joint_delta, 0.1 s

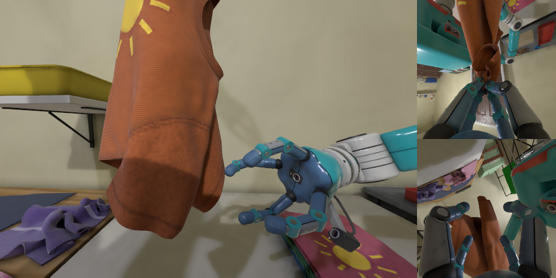R joints 76 56 -90 105 4 47 48, 358 -37 216, -37 92 -12, -33 0 95, 76, tips 0 -45 123, 44 0 123, 0 45 123, -45 0 123. L joints 132 44 -93 43 -3 108 62, 406 81 621, -40 -65 -64, 87 -6 -49, 0, tips 0 4 122, 8 0 127, 0 -10 125, -7 0 127. Torso joints 404. Base. Head 3 6. Camera 169 5 300, 99 5 -10, 5 -100 0

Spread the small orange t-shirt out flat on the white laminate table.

R497492503493498504494501t500499500i500500500m500501499r500500500 L500499500499500501500499t500475480i455500458m500541461r545500457 B500500500 E500501
